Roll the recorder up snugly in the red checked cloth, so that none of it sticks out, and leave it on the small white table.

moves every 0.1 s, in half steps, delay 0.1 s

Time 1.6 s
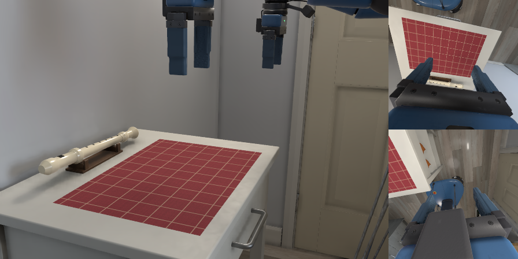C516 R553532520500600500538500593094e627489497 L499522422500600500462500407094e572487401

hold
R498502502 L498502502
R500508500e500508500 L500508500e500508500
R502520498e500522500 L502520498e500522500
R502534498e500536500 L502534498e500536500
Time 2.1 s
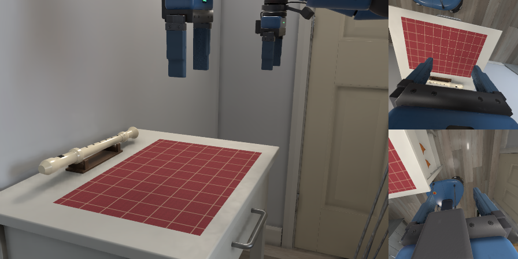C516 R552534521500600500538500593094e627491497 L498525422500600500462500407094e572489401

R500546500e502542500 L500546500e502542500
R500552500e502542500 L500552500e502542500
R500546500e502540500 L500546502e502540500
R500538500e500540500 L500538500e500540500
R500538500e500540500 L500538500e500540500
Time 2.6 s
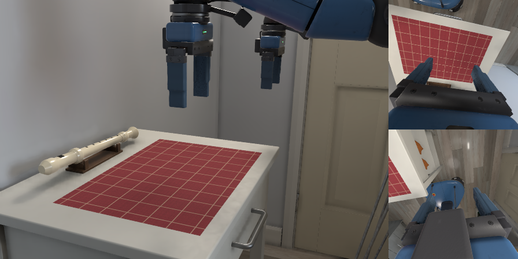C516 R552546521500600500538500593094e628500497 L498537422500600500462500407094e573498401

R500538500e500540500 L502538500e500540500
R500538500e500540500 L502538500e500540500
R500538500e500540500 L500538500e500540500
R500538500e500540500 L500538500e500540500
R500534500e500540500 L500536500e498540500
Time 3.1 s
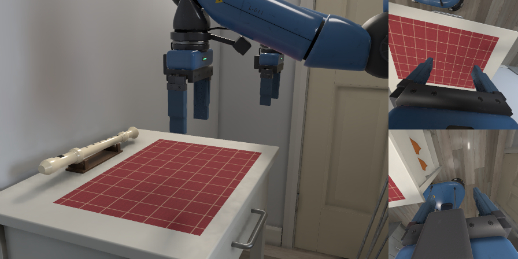C516 R552558521500600500538500593094e627514497 L498549422500600500462500407094e573512401

R502526500e498538500 L500526500e496538500
R502512500e498522500 L500510500e496522500
hold
L500500500
hold
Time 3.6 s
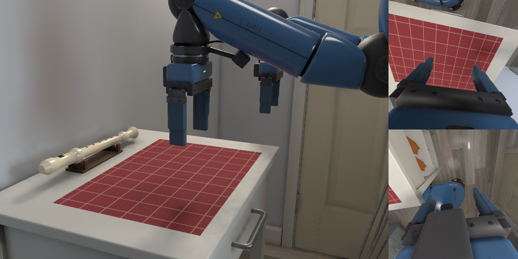C516 R553562521500600500538500593094e627519497 L498552422500600500462500407094e572517401

hold
R495502482500482500460 L481502510498516504460
R489504465502464500460 L462504521497534508460
R487504457504458502460 L452506528497542508460
R484504453502454502460 L448506530495544510500
R486504453502454502460 L448504530495546512500
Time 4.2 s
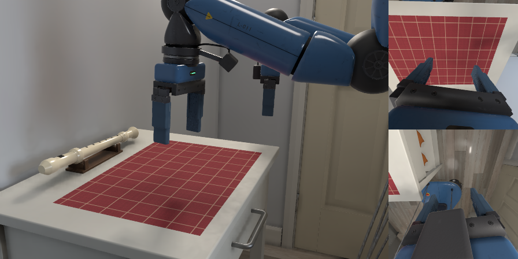C516 R551562514499600502517499599074e627519496 L491553426495600498443496418093e568515403

R486504453502454502469 L448504530497546512467
R486504453502454500500 L448506530497546512500
R486502453502454500500 L448506532495548510500
R484502453502454502500 L446504532495546510500
R484504453502452502500 L446504532497546512500
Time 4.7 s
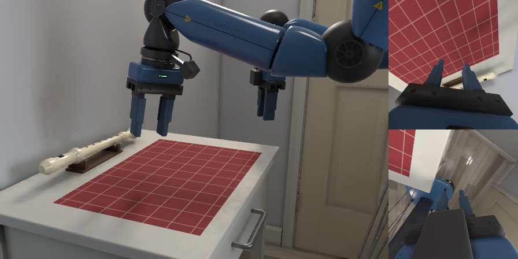C516 R546563500497600504467496594029e626519495 L475555436483599499412485455046e557511409

R486504453502452502500 L448504532497546512500
R486502453502454502500 L448504532497546512500
R486502453502454502500 L448504532497546512500
R484504453500454500500 L448506532495546510500
R484504453500454500500 L448510530495546510500
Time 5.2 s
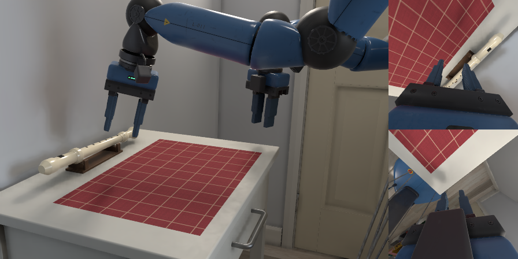C516 R542565486494600504429493570029e623519493 L460557445474596505404474498046e549506413

R484502455502456502500 L450514528497546512500
R489502459502460502500 L456516524497540510500
R491502465502464502500 L465514517499532508500
R494502478500480500500 L481508508500520506500
R497500492500494500500 L494502502500506502500
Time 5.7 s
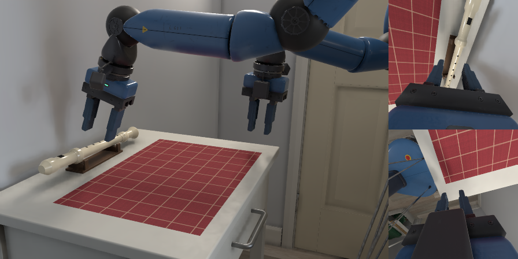C516 R538565475492600504408491538029e620518491 L448561451469594512412466534046e541500415

L500498500
hold
hold
hold
L496516502
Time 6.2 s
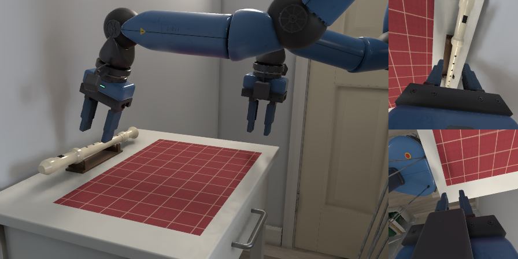C516 R538565475492600504408491537029e620518491 L448561451468594513413466535046e541500415

L490532503
L486538505
L484538505
L488532505
L492522503
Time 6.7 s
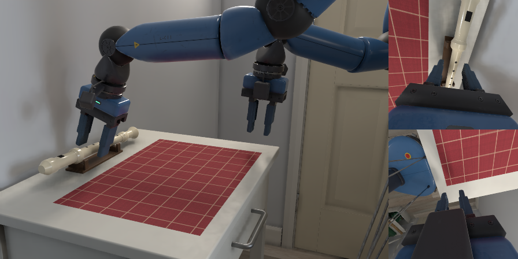C516 R538565475492600504408491537029e620518491 L444570453469594513413466535046e535495417

L498512500
L500502500
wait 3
L500500500500500500460
L500500500500500500460
L500498500500500500460
hold
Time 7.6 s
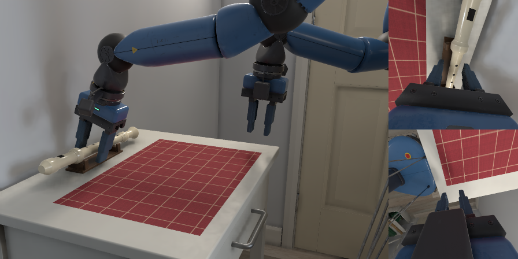C516 R538565475492600504408491537029e620518491 L444572453468594513413466535046e534494418

hold
L500500500500500500467
hold
hold
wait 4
L502478500500500496500
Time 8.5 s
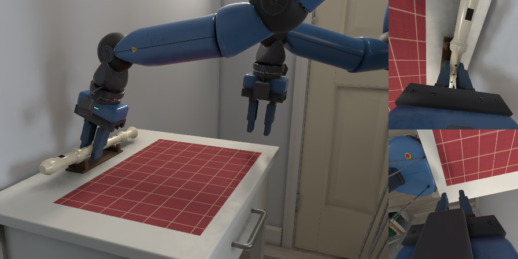C516 R538565475492600504408491537029e620518491 L444572453468594513413466535019e534494418

L506460498498500494500
L519458490497500492500
L539466485497500490500
L562482475497500488500
L584498465497500486500
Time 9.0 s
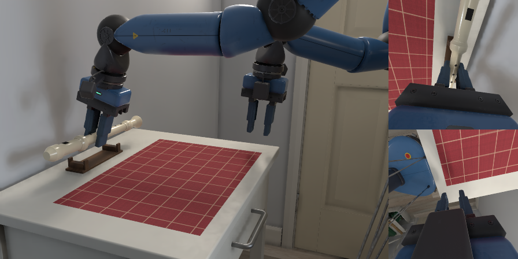C516 R538565475492600504408491537029e620518491 L450563450475596511411473536019e541500415

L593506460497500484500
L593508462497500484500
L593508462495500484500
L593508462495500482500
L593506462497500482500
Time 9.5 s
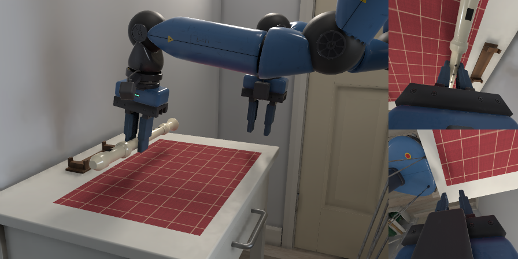C516 R538565475492600504408491537029e620518491 L476565440489599507408487536019e559512407

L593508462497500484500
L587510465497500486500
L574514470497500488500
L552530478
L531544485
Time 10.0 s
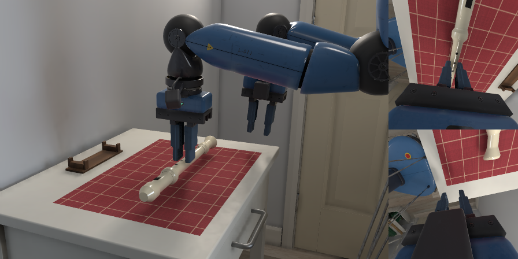C516 R538565475492600504408491537029e620518491 L499568431501600505407499536000e574517401

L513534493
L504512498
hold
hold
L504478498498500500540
